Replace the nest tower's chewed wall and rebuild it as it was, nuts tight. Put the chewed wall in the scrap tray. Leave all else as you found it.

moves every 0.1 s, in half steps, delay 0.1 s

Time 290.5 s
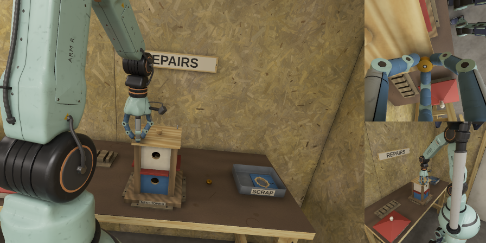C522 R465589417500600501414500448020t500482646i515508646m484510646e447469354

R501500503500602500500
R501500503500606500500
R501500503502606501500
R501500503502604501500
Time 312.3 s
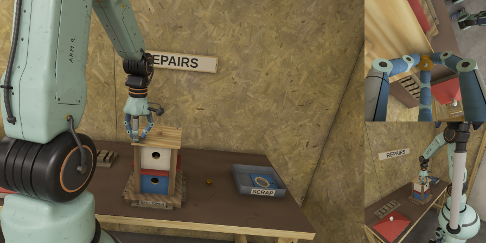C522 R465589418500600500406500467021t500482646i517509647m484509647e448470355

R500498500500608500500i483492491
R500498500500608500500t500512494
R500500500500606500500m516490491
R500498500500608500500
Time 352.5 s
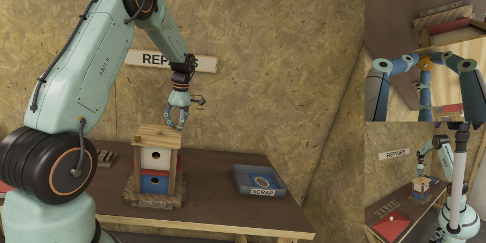C522 R500590451500600500427500431023t500481648i517510647m483510647e465486382

R500500500500606500500t500508497i492496496m506496497
R500500500500608500500t500513495i486493492m512492493
R500500500500610500500t500515493i482491490m516490490
R498500499500608500500
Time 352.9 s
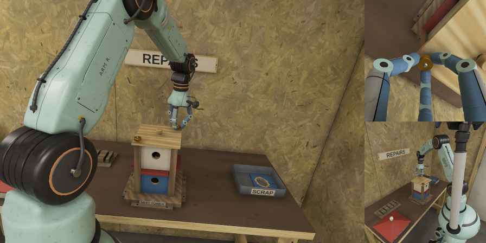C522 R500590451500600500400500503020t500482647i516509647m484510647e465486382

R498500499500606500500m515490491
R500500500500608500500
R500500500500608500500
R500498500500608500500
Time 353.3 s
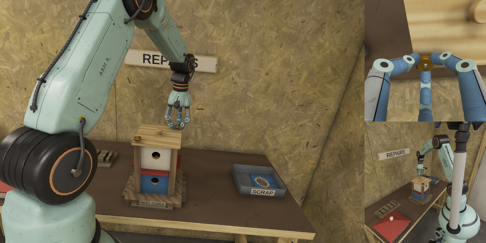C522 R500590451501600500433500574020t500483647i516509647m485510646e465486383

R500500500500610500500
R500500500502610501500
R500498500502608501500
R500500500500606500500
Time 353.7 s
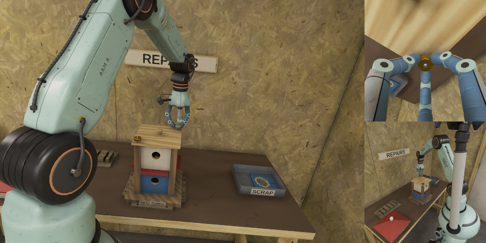C522 R500590451500600500510500599020t500483647i516509647m485510646e465486383

R500500500500608500500
R500500500500610500500
R500500500500608500500
R500500500500606500500
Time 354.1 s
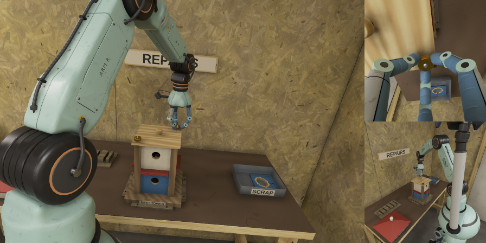C522 R499590451500600499580500560020t500483647i516509647m485510646e465486383

R500500500502608501500m514489491
R500500500502610501500
R500500500500608500500
R500500500500608500500
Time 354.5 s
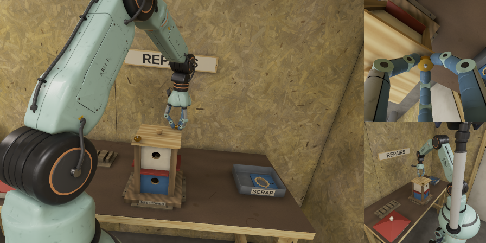C522 R500590451499600500598501482020t500483647i515509647m484509646e465486383

R501500498500608500500
R501500498500608500500
R500500500500608500500
R500500500500610500500
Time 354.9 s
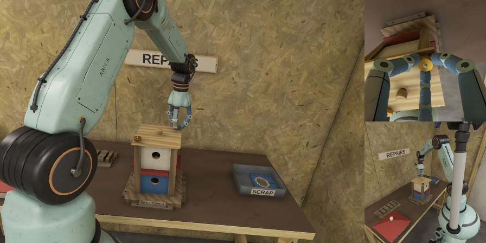C522 R500590451499600500554500416020t500483647i515509647m484509646e465486383

R500500500500608500500
R498500499500600500500
R498500499500562500500
R500500500500520500500
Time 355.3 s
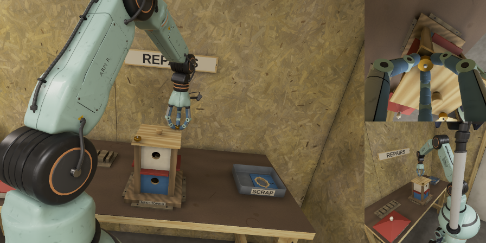C522 R500590451500600501482500402020t500483647i515509647m484509646e465486383

hold
R498500499500500500500
Rt500509496i488495494m510492494
R500500500500502500500t500507497i491496496m508494496
R500500500500512500500t500503499i497499499m503498499
